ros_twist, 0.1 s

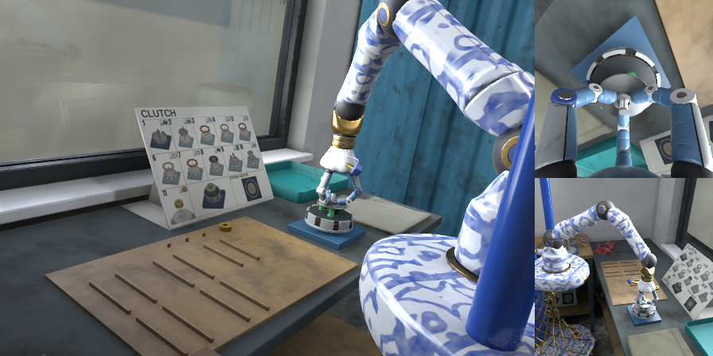R 596 -24 85, 1 0 -100, 53 85 1, 22, tips 0 -20 132, 16 9 132, -17 8 132. Base. Camera -345 534 426, 90 -36 -27, -33 -93 13

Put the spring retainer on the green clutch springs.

twist: {linear: {x: 0.000, y: 0.000, z: 0.005}, angular: {x: 0.00, y: 0.00, z: 0.00}}
gripper: {position: 0.024}
thumb: {thumb_x: 0.000, thumb_y: -0.017, thumb_z: 0.006}
index: {index_x: 0.017, index_y: 0.010, index_z: 0.007}
middle: {middle_x: -0.015, middle_y: 0.010, middle_z: 0.006}
cmd_vel: {linear: {x: 0.000, y: 0.000}, angular: {z: 0.00}}
